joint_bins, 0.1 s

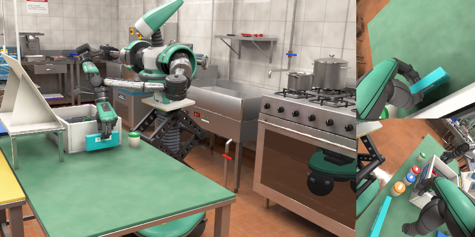R joints 95 80 -78 130 121 -70 -45, 340 -170 203, -1 0 -100, -2 100 1, 73, tips 15 2 124, 24 91 125, 6 91 126, -10 40 66, -22 39 60. L joints 74 57 -69 100 60 -109 131, 499 314 82, 1 -24 -97, 5 -97 24, 18, tips 15 -31 124, 24 -64 125, 6 -64 125, -10 -41 57, -21 -41 51. Torso joints 236. Base. Camera 1091 1772 548, -54 -81 -24, -83 55 3

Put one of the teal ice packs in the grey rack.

128 128 128 128 128 128 128 195 128 128 128 128 128 128 128 128 128 128 128 128 128 128 128 143 130 122 129 138 123 128 8 128 128 128 128 128 128 128 128 128 128 128 128 128 128 128 128 128 128 128
